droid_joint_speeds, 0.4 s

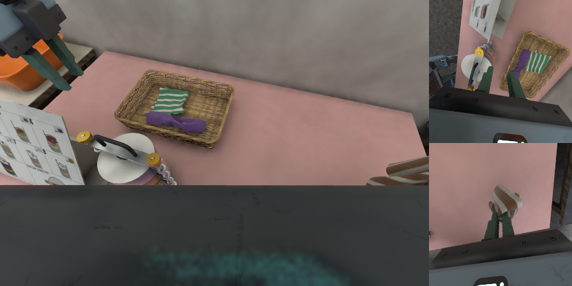R joints 95 102 -59 133 103 -100 51, 277 -443 1068, 0 0 -100, -31 -95 0, 9. L joints 132 57 -88 113 -71 103 -41, 417 275 1142, 0 0 -100, 99 -16 0, 31. Torso joints 455. Base. Head 0 60. Camera 151 0 1353, 50 0 -87, 0 -100 0

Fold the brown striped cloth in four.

[-0.03, -0.39, 0.10, 0.01, -0.03, -0.12, 0.32, 0.94, 0.00, 0.00, 0.00, 0.00, 0.00, 0.00, 0.00, 0.71, 0.000, -0.032, -0.069, -0.070, 0.00, 0.00]
